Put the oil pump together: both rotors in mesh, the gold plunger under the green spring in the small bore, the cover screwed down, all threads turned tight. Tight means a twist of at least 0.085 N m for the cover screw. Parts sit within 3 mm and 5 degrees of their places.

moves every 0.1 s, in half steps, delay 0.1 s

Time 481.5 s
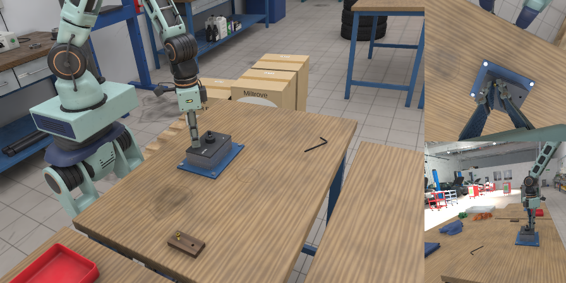C532 R472630460500600500492500600008e433491499

R502500501500540500500
R500500500500522500500
hold
hold
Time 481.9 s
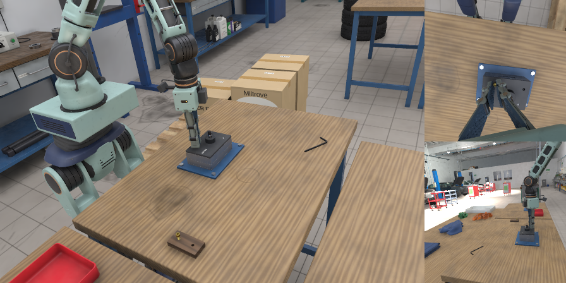C532 R472630460500600500516500599008e434492502

R500500500500500500514
hold
hold
hold
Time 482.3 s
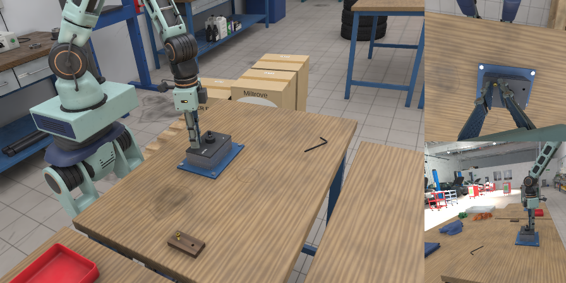C532 R472630461500600500516500599023e434492502

R500498500500498500500
R499482496500490500500
R498468485500476500500
R496472457500458500500
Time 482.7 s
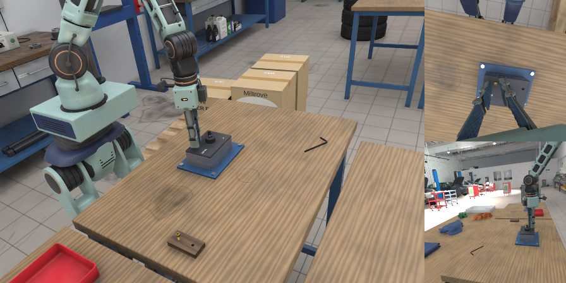C532 R472627460500600500510500599023e432492502

R494484427500442500500
R492492412502432501500
R492496410500432500500
R490500410500430500500
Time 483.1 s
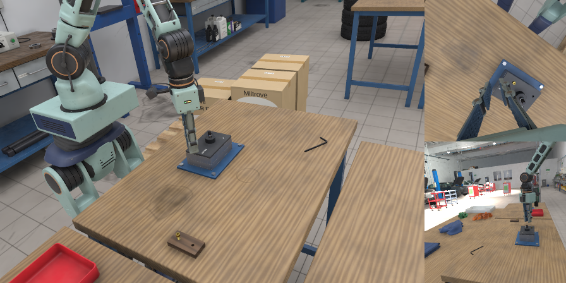C532 R471623441500600500460500592023e432490489

R490502412500430500500
R490500410501430498500
R492500412501430498500
R490500410498430499500
